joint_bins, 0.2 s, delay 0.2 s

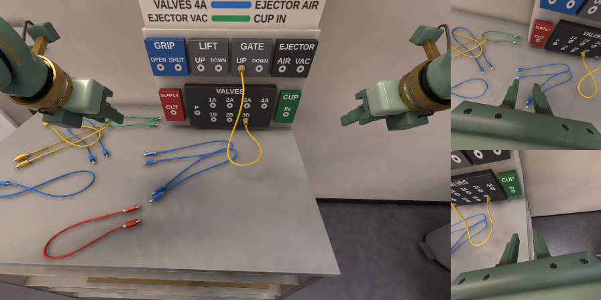R joints 94 66 -61 130 107 -108 90, 500 -271 1050, 57 6 -82, 10 -99 0, 28. L joints 124 63 -94 131 104 -94 93, 502 240 1054, 58 -5 -82, -10 -100 0, 28. Torso joints 251. Base. Head 0 46. Camera 185 -1 1286, 69 0 -72, 0 -100 0

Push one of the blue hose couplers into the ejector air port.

128 128 128 128 128 128 128 66 128 128 128 128 128 128 128 66 128 125 118 148 128 128
